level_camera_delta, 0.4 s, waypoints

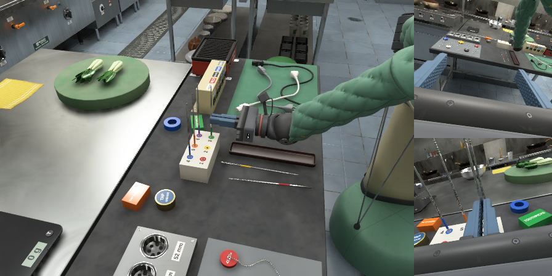R 14 546 756, -97 -1 24, 24 0 97, 4. L 814 355 224, -97 11 23, 23 1 97, 110. Camera 677, -1 63 77, 100 1 0

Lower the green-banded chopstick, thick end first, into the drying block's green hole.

R500501501500500500512 L499500500500500500500
